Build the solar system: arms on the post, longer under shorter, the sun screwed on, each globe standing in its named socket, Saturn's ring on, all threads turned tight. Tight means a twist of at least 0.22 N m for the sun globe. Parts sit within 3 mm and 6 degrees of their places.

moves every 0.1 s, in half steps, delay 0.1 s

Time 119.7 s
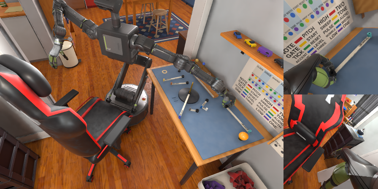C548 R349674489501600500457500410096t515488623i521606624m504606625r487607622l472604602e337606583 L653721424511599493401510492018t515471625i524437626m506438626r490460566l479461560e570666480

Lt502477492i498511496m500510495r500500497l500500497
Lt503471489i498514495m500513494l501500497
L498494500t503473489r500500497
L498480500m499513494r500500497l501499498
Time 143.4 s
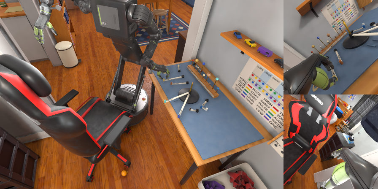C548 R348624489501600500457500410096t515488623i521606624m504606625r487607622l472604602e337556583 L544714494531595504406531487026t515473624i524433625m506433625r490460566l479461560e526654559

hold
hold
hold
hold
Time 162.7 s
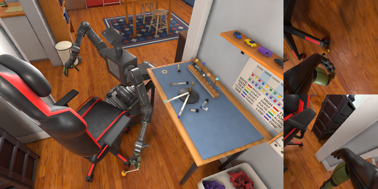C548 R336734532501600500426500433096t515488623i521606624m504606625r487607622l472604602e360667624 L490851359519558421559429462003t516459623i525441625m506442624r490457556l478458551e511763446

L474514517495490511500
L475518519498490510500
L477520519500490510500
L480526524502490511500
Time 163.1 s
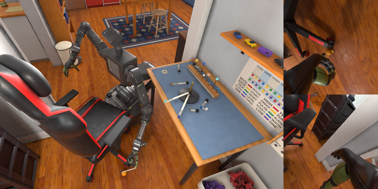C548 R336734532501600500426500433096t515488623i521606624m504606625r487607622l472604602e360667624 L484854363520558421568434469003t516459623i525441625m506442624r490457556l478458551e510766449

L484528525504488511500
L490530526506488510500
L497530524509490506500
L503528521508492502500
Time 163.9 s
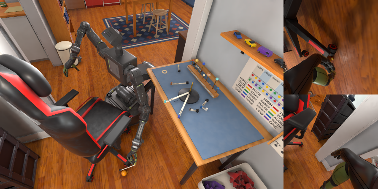C548 R336735532501600500426500433096t515488623i521606624m504606625r487607622l472604602e360667624 L484866373527562426575439476003t516459623i525441625m506442624r490457556l478458551e506771453

L504498499490504492500
L504498499490504490500
L503496495488506489500
L502496492488508489500
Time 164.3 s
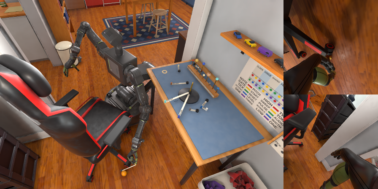C548 R336734532501600500426500433096t515488623i521606624m504606625r487607622l472604602e360667624 L485865372528554421570432478003t516459623i525441625m506442624r490457556l478458551e506772455

L501494488488510489500
L497490485490510492500
L496490483492510492500
L498490481492512492500
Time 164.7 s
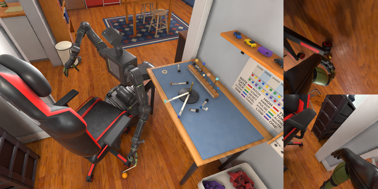C548 R336735532501600500426500433096t515488623i521606624m504606625r487607622l472604602e360667624 L484863369526546415563425479003t516459623i525441625m506442624r490457556l478458551e505773455

L498490481492512492500
L498488481494512492500
L497488479495512493500
L496488481496510491500
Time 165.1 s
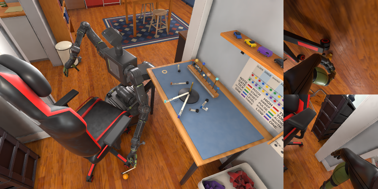C548 R336735532501600500426500433096t515488623i521606624m504606625r487607622l472604602e360667624 L484861365520539410557421478003t516459623i525441625m506442624r490457556l478458551e504771452

L496488481494510490500
L498488481494512492500
L504490482495510493500
L504490484496508491500
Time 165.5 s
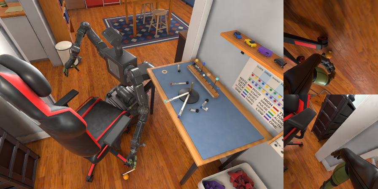C548 R336735532501600500426500433096t515488623i521606624m504606625r487607622l472604602e360667624 L483859360515534407550416477003t516459623i525441625m506442624r490457556l478458551e503769450

L503492488496508491500
L504494491496508491500
L505492489495508493500
L506492491495506493500
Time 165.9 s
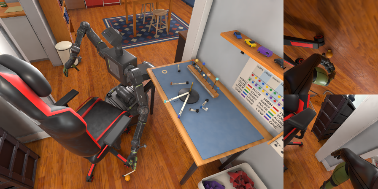C548 R336735532501600500426500433096t515488623i521606624m504606625r487607622l472604602e360667624 L484857357511530405542412477003t516459623i525441625m506442624r490457556l478458551e503768448

L508494494496506491500
L505496495496506491500
L506496493495504493500
hold
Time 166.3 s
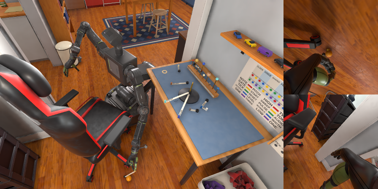C548 R336735532501600500426500433096t515488623i521606624m504606625r487607622l472604602e360667624 L485856356508526404536409478003t516459623i525441625m506442624r490457556l478458551e502769448

hold
L500498500500502500500
hold
hold
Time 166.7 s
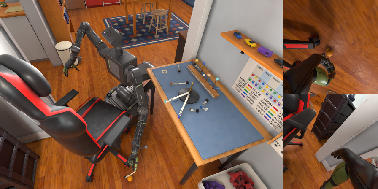C548 R336735532501600500426500433096t515488623i521606624m504606625r487607622l472604602e360667624 L485855355508525404535409479003t516459623i525441625m506442624r490457556l478458551e502768448

hold
hold
L500500500
hold
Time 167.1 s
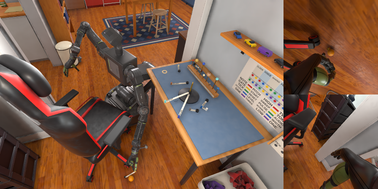C548 R336735532501600500426500433096t515488623i521606624m504606625r487607622l472604602e360667624 L485855355507526404535409479003t516459623i525441625m506442624r490457556l478458551e502768448

L498500500
hold
L500500500
hold
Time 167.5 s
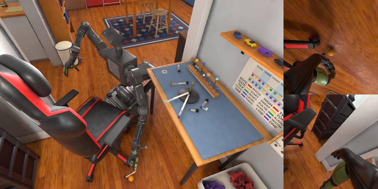C548 R336735532501600500426500433096t515488623i521606624m504606625r487607622l472604602e360667624 L485856355507526404535409479003t516459623i525441625m506442624r490457556l478458551e502768448

L502498498502496500500
L507498495506490501500
L512498494508486502500
L513498495506486499500
L513500497506488501500
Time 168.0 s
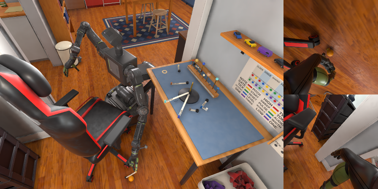C548 R336735532501600500426500433096t515488623i521606624m504606625r487607622l472604602e360667624 L487856355515530406537410478003t516459623i525441625m506442624r490457556l478458551e500768446

L515502499506490501500
L516500500503490503500
L518500502503490503500
L520502502502490502500
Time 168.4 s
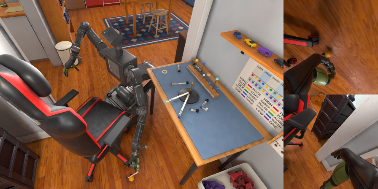C548 R336735532501600500426500433096t515488623i521606624m504606625r487607622l472604602e360667624 L491856355522533408541411478003t516459623i525441625m506442624r490457556l478458551e500767445

L518504504502492502500
L517504506501492504500
L519504506501490504500
L519504506501490504500
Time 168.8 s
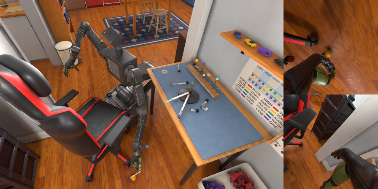C548 R336735532501600500426500433096t515488623i521606624m504606625r487607622l472604602e360667624 L495857356527535410544413480003t516459623i525441625m506442624r490457556l478458551e501767446

L517506508501492504500
L517506506502492502500
L517506506502490502500
L515504505502492502500
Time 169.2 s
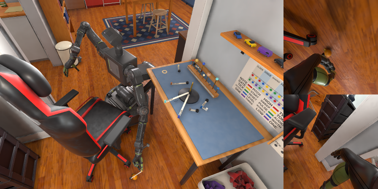C548 R336735532501600500426500433096t515488623i521606624m504606625r487607622l472604602e360667624 L500859357532537413548414482003t516459623i525441625m506442624r490457556l478458551e501767446

L515504507502494502500
L513502505502494500500
L512500503
L510500502502498498500
